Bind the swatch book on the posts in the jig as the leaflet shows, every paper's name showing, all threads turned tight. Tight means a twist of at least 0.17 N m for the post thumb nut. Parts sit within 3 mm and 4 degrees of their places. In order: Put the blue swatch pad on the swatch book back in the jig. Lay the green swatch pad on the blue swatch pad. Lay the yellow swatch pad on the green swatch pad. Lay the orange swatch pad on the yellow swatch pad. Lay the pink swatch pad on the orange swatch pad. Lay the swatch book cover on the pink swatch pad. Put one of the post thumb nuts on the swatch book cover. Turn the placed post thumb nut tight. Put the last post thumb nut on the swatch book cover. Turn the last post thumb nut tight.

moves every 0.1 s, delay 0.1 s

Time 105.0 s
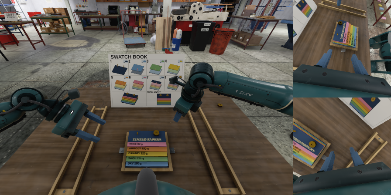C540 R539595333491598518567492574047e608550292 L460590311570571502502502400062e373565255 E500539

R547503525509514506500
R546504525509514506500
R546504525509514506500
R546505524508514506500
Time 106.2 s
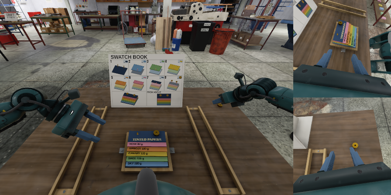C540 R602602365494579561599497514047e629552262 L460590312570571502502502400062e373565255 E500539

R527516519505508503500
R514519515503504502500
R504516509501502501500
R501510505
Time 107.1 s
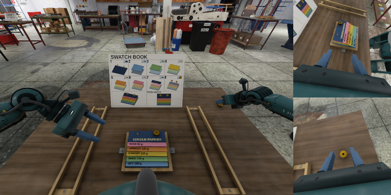C540 R612611374497574567600501504047e627557265 L460590311570571502502502400062e373565255 E500539

hold
R500503501
R500506502
R500510502
R500511502
R500509501
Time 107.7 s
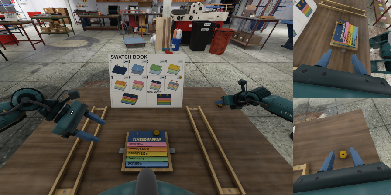C540 R612614374497575567600501504047e627558266 L460590311570571502502502400062e373565255 E500539

R500506500
hold
hold
R500500500500500500464
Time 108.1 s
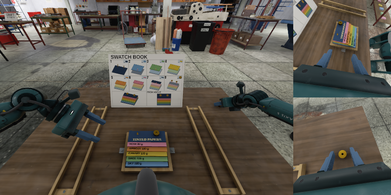C540 R612616375497575567600501504047e626559267 L460590311570571502502502400062e373565255 E500539

hold
hold
hold
hold
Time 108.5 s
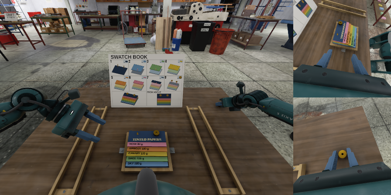C540 R612616375497575567600501504025e626559267 L460590311570571502502502400062e373565255 E500539

hold
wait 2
R500495498
R499489496
R495480491500498500500
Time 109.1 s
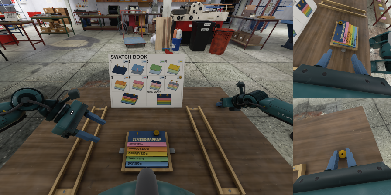C540 R612616374497575567600501504023e626558266 L460590312570571502502501400062e373565255 E500539

R488475486500495500500
R474478481500490500500
R460485479500485500500
R453490478500483500500
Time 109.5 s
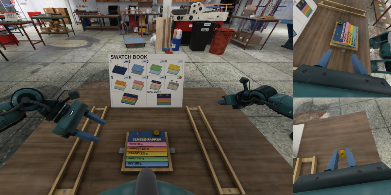C540 R606606369492574566599500512023e629554261 L460590311570571502502502400062e373565255 E500539

R451493479500482500500
R451494478500481501500
R451494478499482501500e500495502
R451494478500482500500e499497504
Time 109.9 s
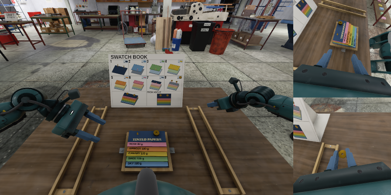C540 R585603359475574562593500538023e631553258 L460590312570571502502501400062e373565255 E500539

R450494478500482500500
R451496477499483500500
R452496477500483500500
R451496477500483501500
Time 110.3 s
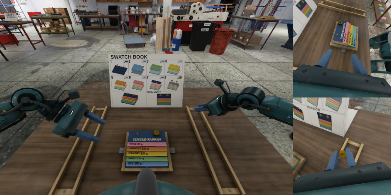C540 R563600349460575553579500561023e630553261 L460590312570571502502501400062e373565255 E500539

R451497477500483501500
R451498477500484500500
R452498477500484500500e488505521
R452498477500485500500e486504523
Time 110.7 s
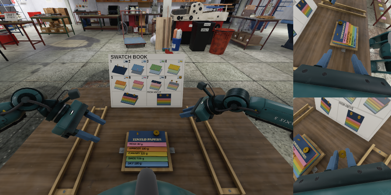C540 R541599339447574541561500579023e626556268 L460590311570571502502502400062e373565255 E500539

R452499477500485500500
R453500476500485500500
R453500477500485500500
R455500478500486500500
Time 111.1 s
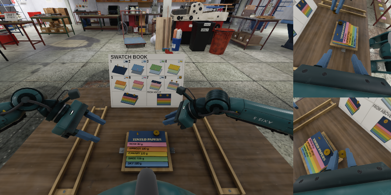C540 R520599329439574528541500591023e619559278 L460590312570571502502502400062e373565255 E500539

R458500479500487500500
R466503483500490500500
R475506488500494500500e483504514
R484506492
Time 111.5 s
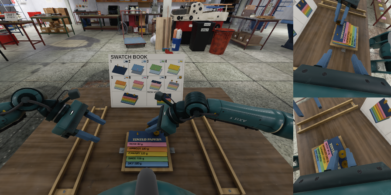C540 R502599320436575516523499597023e608563288 L460590311570571502502501400062e373565255 E500539

R492504495
R497503497
R499502499
hold
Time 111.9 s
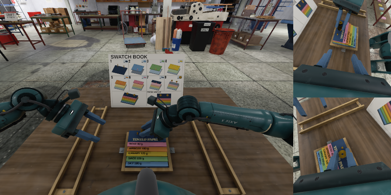C540 R497601318435575514521500598023e605564291 L460590311570571502502502400062e373565255 E500539

hold
hold
R499500501
R497500501
R495500501
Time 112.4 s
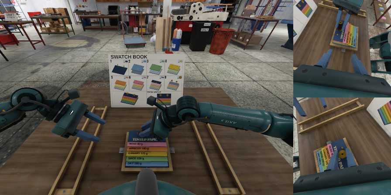C540 R497602318435575514521500598023e604564291 L460590312570571502502502400062e373565255 E500539

R495500501
R495500501
R495500502
R495500502
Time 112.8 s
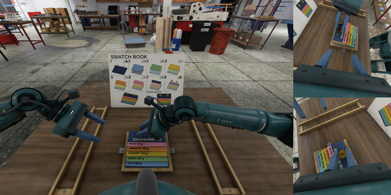C540 R494602319435575514521500598023e602565292 L460590311570571502502502400062e373565255 E500539

R495500501
R495500501
R495501501
R495501501
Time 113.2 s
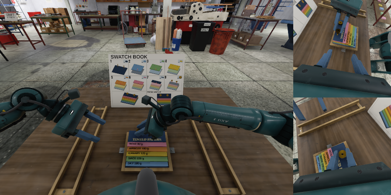C540 R492602319435575514521500598023e600565294 L460590311570571502502502400062e373565255 E500539

R496500501
R497501501
R498503501
R499505500
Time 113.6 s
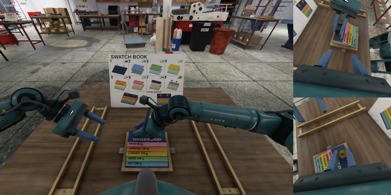C540 R490603320435575514521500598023e599566295 L460590311570571502502502400062e373565255 E500539

R500505500
R500507500
R500500500
hold
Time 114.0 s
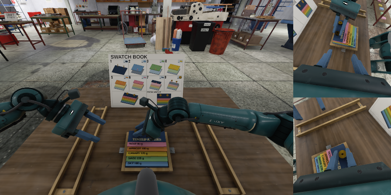C540 R491604320435575514521500598023e598567294 L460590312570571502502502400062e373565255 E500539

hold
hold
hold
hold
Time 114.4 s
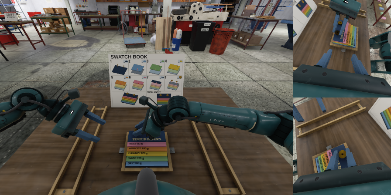C540 R490603320435575514521500598023e598566295 L460590311570571502502502400062e373565255 E500539

hold
R500502500
R500503500
R500504499
R500503499
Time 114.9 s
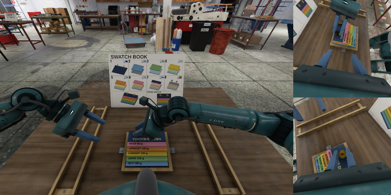C540 R490604320435575514521500598023e598566295 L460590312570571502502502400062e373565255 E500539

R500503500
R500503500
R500505500
hold
hold
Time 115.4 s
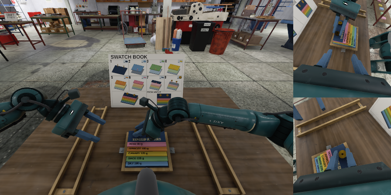C540 R490604320435574514521500598023e598567294 L460590312570571502502502400062e373565255 E500539

R500500500500500500500
hold
hold
hold
R500500500500500500516
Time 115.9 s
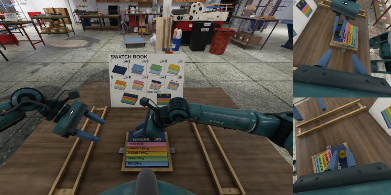C540 R490604320435574514521500598023e599567294 L460590311570571502502501400062e373565255 E500539

hold
hold
hold
R500501500500500499500
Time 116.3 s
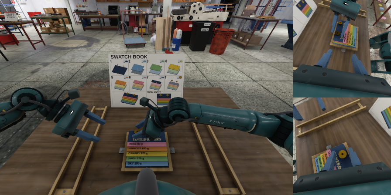C540 R490604320435574514521500598039e599567294 L460590311570571502502502400062e373565255 E500539

R500503500499500495500
R501504500498500491500
R502503500498500487500
R502501501497500485500
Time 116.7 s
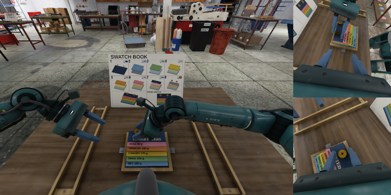C540 R491605320442580513521500598039e596566296 L460590311570571502502502400062e373565255 E500539

R501499500497500484500
R502499500497500484500
R502500500497500484500
R502500500497500484500
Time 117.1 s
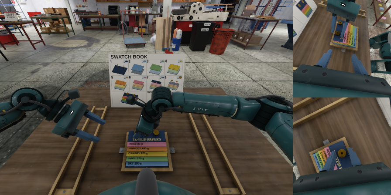C540 R491605320462592508521500598039e587560303 L460590311570571502502502400062e373565255 E500539

R501499500497500484500
R501499500497500484500
R501500500497501484500
R501499500497501486500
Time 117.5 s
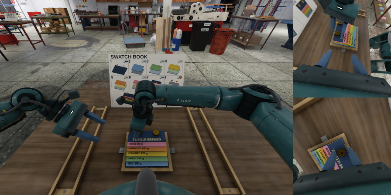C540 R492605319486599503521500598039e575554308 L460590311570571502502502400062e373565255 E500539

R501499500498500490500
R501500500499500494500
R500500500500500497500
R500500500
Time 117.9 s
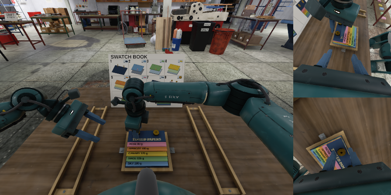C540 R492605319499600500521500598039e567551310 L460590312570571502502502400062e373565255 E500539

hold
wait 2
R500501500499480500500
R500501500499459499500
R500500500500452499500
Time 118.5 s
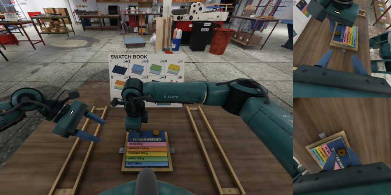C540 R492605319500600500509500600039e566550310 L460590311570571502502502400062e373565255 E500539

R499500500500452500500
R500501500499451500500
R500501500499452499500
R500500500500452499500
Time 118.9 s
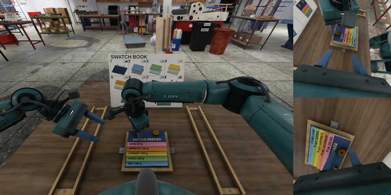C540 R492606319500600500440500580039e566549310 L460590312570571502502502400062e373565255 E500539

R499500500500452500500
R500501500499452500500
R500501500499452499500
R500501500500452499500
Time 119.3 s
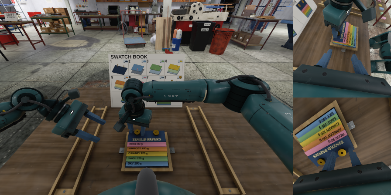C540 R492606319499600500402500519039e566547310 L460590312570571502502502400062e373565255 E500539

R499500500500451499500
R500500500499451499500
R500501500499452500500
R500501500500452500500
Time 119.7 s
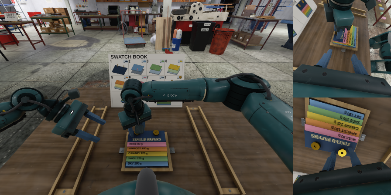C540 R492606319500600500415500448039e565546310 L460590312570571502502502400062e373565255 E500539

R500500499500455499500
R500500499500472499500
hold
R500500501500499500500
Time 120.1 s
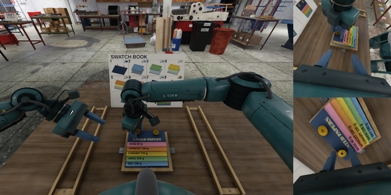C540 R491606319500600500459500409039e565546310 L460590311570571502502502400062e373565255 E500539

R500500501500500500473
hold
hold
hold
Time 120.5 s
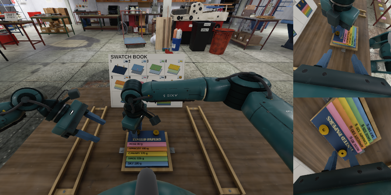C540 R492606319500600500460500408028e565545310 L460590311570571502502502400062e373565255 E500539

R500500500
hold
R500500500500504500500
R500500500500523500500
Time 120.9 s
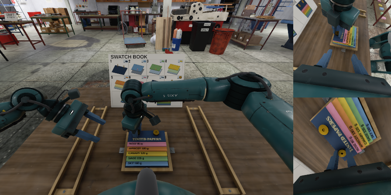C540 R491606319500600500460500408023e565546310 L460590311570571502502502400062e373565255 E500539

R500500500500544501500
R500500500501553501500
R500500500501554501500
R500500500501555501500
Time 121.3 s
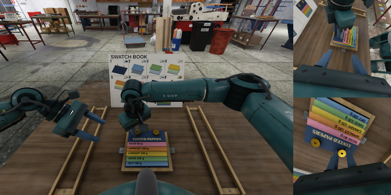C540 R492606319500600500413500451023e565546310 L460590311570571502502501400062e373565255 E500539

R500500500501555501500
R499500500501555501500
R499500500500555501500
R499500500501555501500
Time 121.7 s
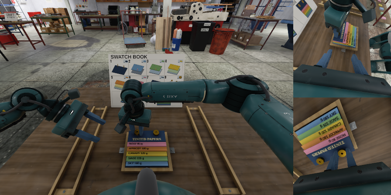C540 R492606319501600500405501532023e565548310 L460590311570571502502502400062e373565255 E500539

R499500500501555501500
R499500500501555502500
R499500500501554502500
R499500500502555501500
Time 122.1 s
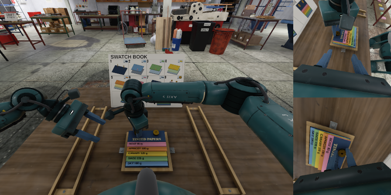C540 R492606319500600499460501592023e565549310 L460590311570571502502502400062e373565255 E500539

R499500500502555501500
R499500500502555501500
R499500500501555501500
R499500500501554500500
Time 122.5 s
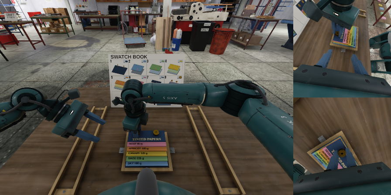C540 R492606319500600499541501591023e565551310 L460590311570571502502501400062e373565255 E500539

R499500500501554500500
R499500500502555501500
R499500500502555500500
R499500500501555500500
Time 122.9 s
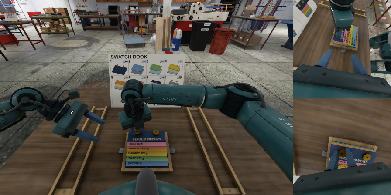C540 R492606319500600500595500531023e565554309 L460590311570571502502501400062e373565255 E500539

R499500500501555501500
R499500500501555501500
R499500500501555501500e501504499
R499500500501555501500
